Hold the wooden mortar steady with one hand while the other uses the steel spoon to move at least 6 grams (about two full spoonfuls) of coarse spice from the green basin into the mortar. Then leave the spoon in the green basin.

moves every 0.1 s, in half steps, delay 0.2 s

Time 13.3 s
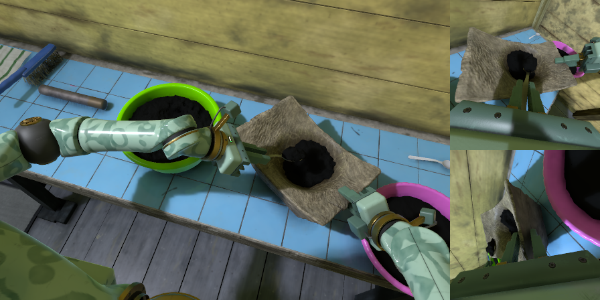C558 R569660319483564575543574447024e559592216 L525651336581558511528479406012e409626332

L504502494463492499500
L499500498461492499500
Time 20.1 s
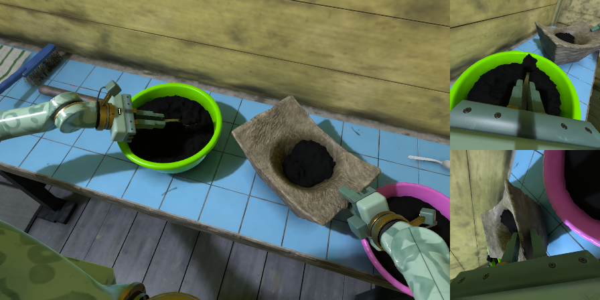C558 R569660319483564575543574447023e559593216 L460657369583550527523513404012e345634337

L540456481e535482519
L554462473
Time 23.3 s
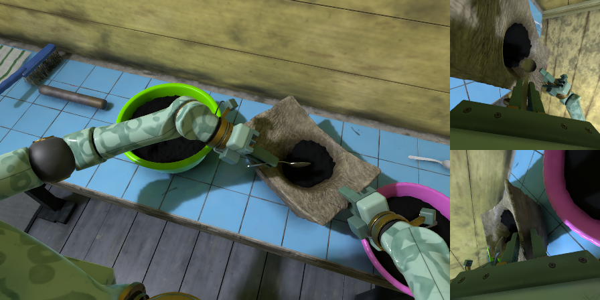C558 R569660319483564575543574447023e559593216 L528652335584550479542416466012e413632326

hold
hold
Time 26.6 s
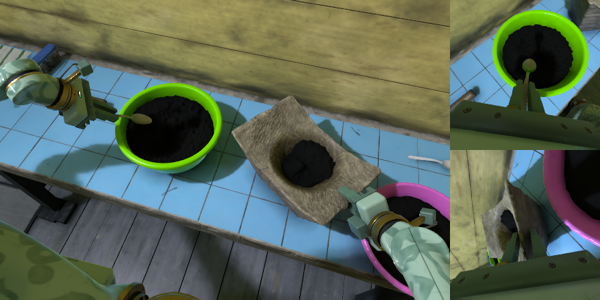C558 R569660319484564575543574447023e559593216 L429655370548583527532512406012e332609340

L535520513494500513500
L537518512496500512500
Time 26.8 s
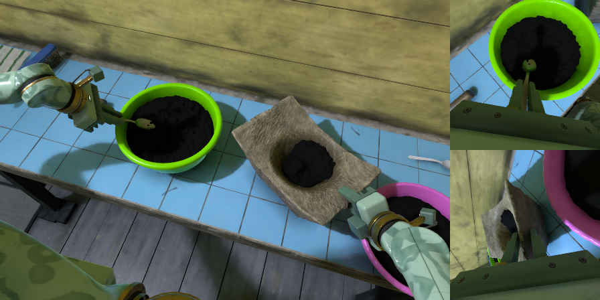C558 R569660319483564575543574447023e559593216 L433661372542587525531512406012e339611343

L537518514496500512500
L537518514497498510500
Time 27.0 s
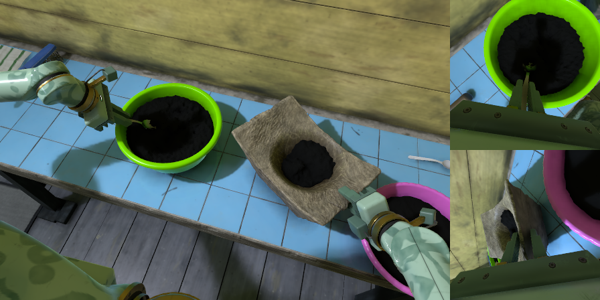C558 R569660319483564575543574447023e559593216 L437663373538589524531512406012e345610346

L532518512500498500500
L525518510505500490500
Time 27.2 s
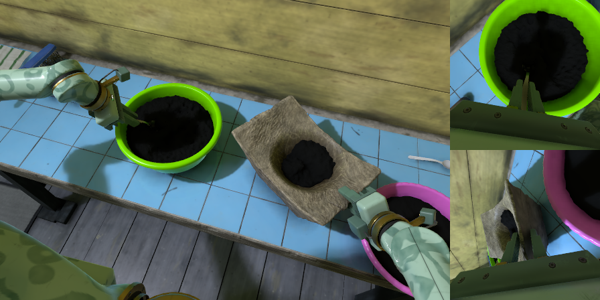C558 R569660319483564575543574447023e559592216 L440665375535591522530512405012e348610347

L513512506508500480500
L501504502511500472500
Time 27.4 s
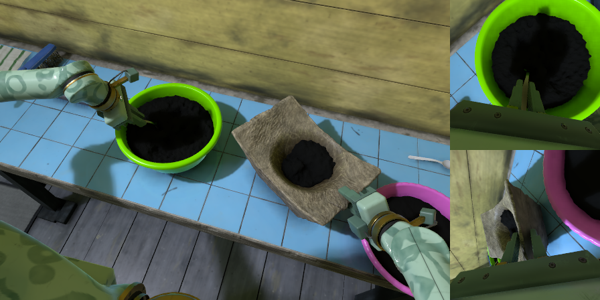C558 R569660319483564575543574447023e559593216 L444668376538590524531512406012e353613347

L493498498515500465500
L490494497516500462500
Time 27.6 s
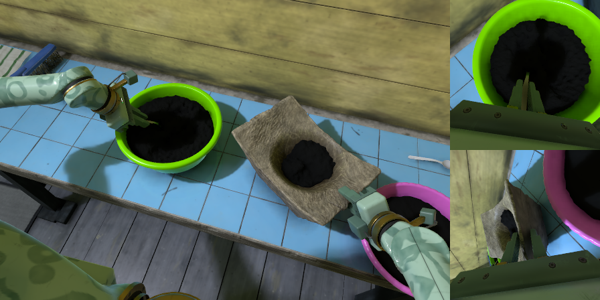C558 R569660319483564575543574447023e559593216 L444668376546585527532512406012e349617345

L490488495515500460500
L490480495516500462500
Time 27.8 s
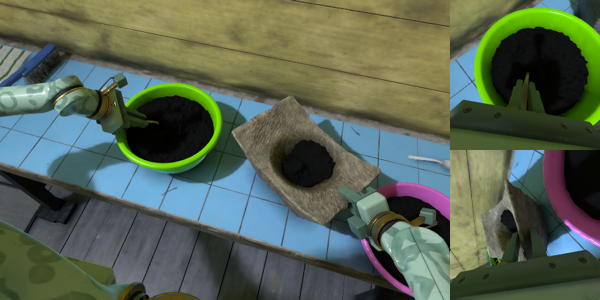C558 R569660319483564575543574447023e559593216 L443668376558575531534513407012e342622341

L492470496513500467500
L495464498511500472500
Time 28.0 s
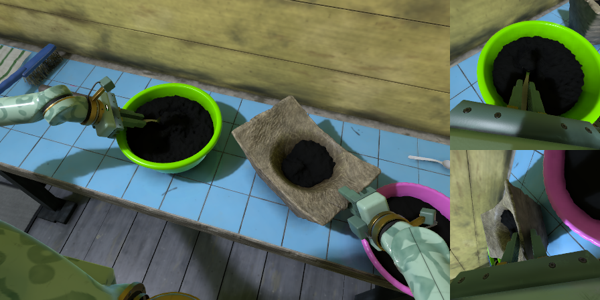C558 R569660319483563575543574447023e559593216 L442666376566567534536513407012e339624339

L492466496508500480500
L490474497505500485500
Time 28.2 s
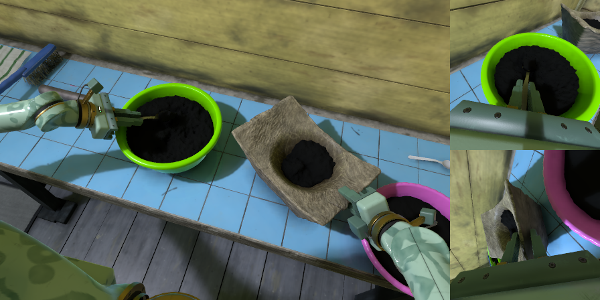C558 R569660319483564575543574447023e559593216 L442663375573558537537513408012e334628335

L495486498504500492500
hold
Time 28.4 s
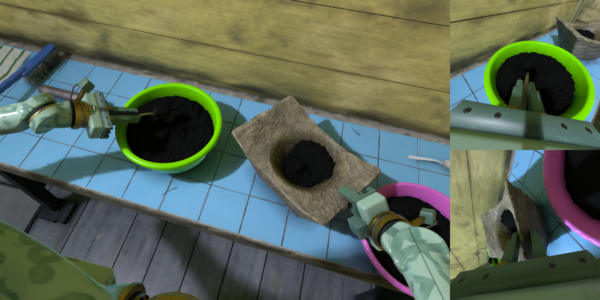C558 R569660319483564575543574447023e559593216 L441659375577551539538512408012e330629332

hold
hold
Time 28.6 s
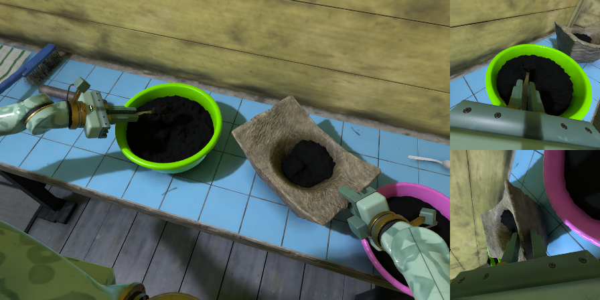C558 R569660319483564575543574447023e559593216 L441658375578549539538513408012e329630331

hold
hold
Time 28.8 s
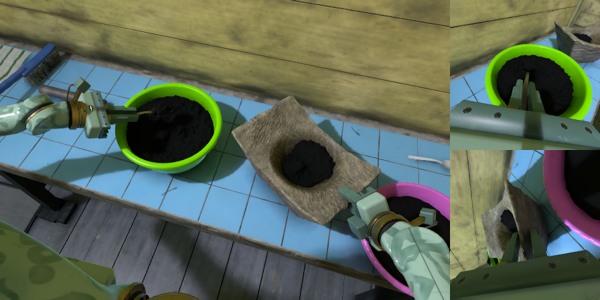C558 R569660319483564575543574447023e559593216 L441658375578549539538513408012e329630331

L509482497
L521464492500502500500
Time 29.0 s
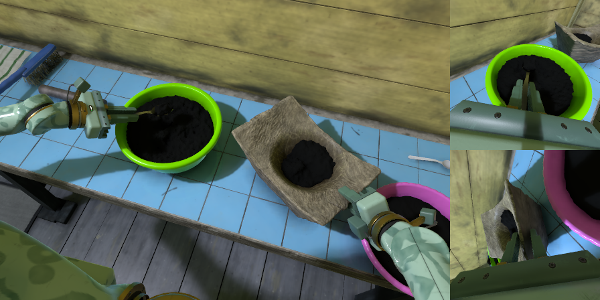C558 R569660319483564575543574447023e559593216 L441658375578550539538513408012e329630331

L531456486e521482522
L540454481500502500500
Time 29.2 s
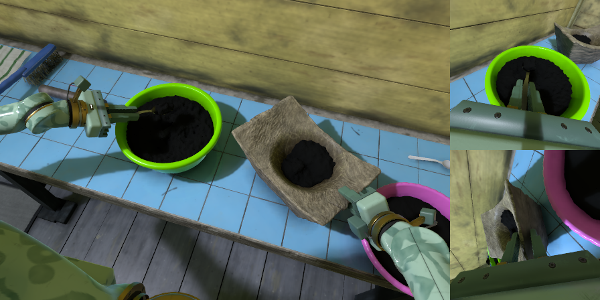C558 R569660319483564575543574447023e559593216 L442656374578550539538513408012e330629332

L555462475500504500500
L569474468500506500500
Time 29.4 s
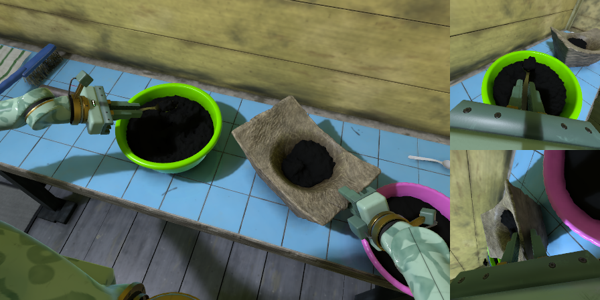C558 R569660319483564575543574447023e559592216 L447650372578550538537513408012e334627336

L578486464500504500500
L583494460500504500500
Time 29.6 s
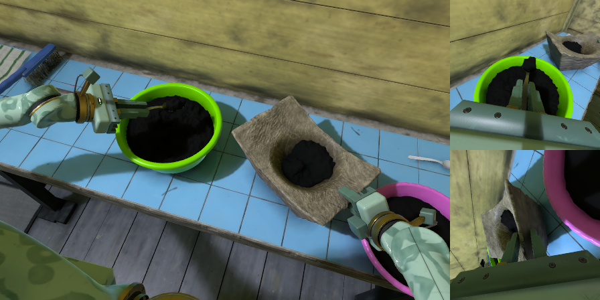C558 R569660319483564575543574447023e559592216 L455647369579550536535513407012e340627338

L587496459500504500500e582508520
L587496459500504500500
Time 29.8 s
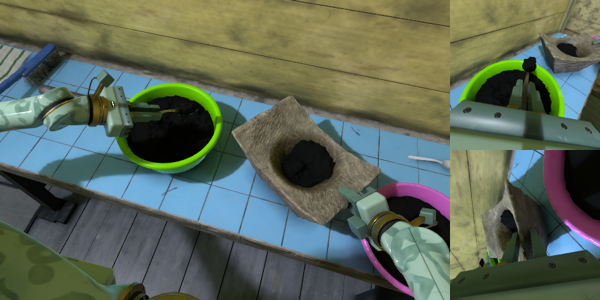C558 R569660319483564575543574447023e559592216 L461647366579550536534513407012e345628340

L587496459498506501500e586496513
L588496456500506500500e584440531
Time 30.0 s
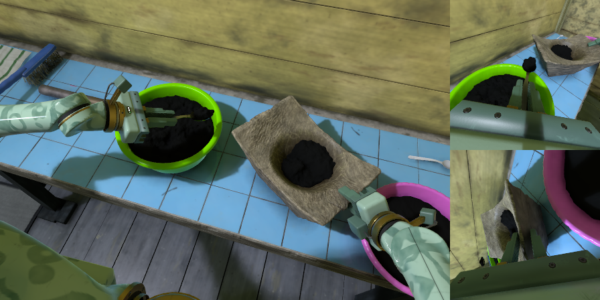C558 R569660319483564575543574447023e559593216 L473646360579550534532513406012e359630343

L588496456501506502500e587392538
L585498460e589404522
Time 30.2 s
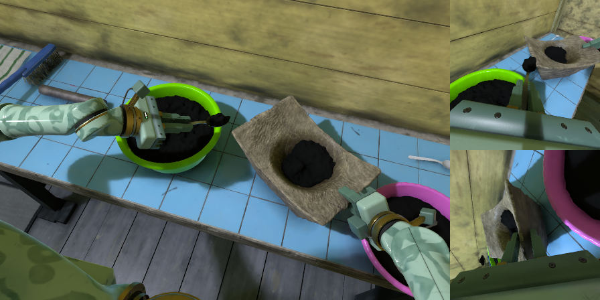C558 R569660319484564575543574447023e559593216 L483646355580551532530512405012e368625345

L583498460498504501500e590450501
L583500458498506501500e587484487
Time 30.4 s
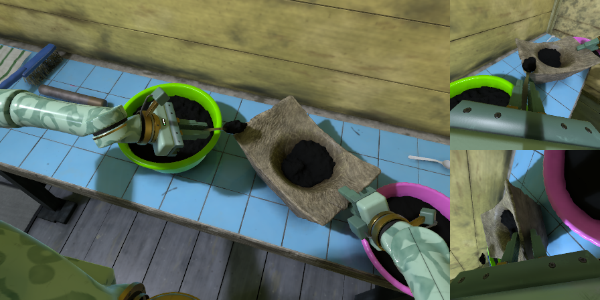C558 R569660319483564575543574447023e559592216 L491646352580551531529513405012e373618347

L580502462494504500500
L576504463487502499500
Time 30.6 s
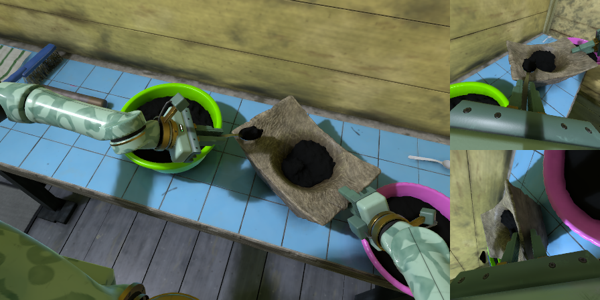C558 R569660319483564575543574447023e559592216 L502647346580552529526512404012e388612346

L568510466478502498500
L563514470471500496500
